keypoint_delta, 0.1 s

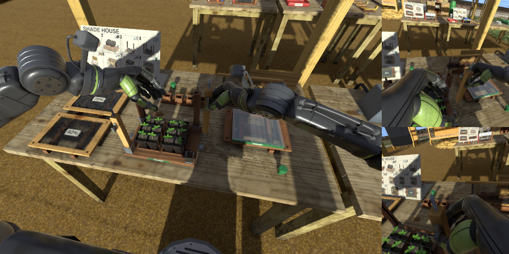R 58 384 422, -69 71 14, 20 -1 98, 17, tips 15 31 124, 21 63 126, 4 63 125, -13 57 122, -28 58 109. L -87 296 343, 68 72 -11, -17 1 -98, 42, tips 15 -18 124, 21 -75 126, 3 -76 125, -13 -76 122, -28 -78 110. Base. Head 11 50. Camera 607, 0 76 64, 100 0 0

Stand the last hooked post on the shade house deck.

R475505457502499512496499484t502513496i500491498m500495498r500500500l500500500 L500500500501501504499501496t500500500m500500500r500500500l500500500 B500500500
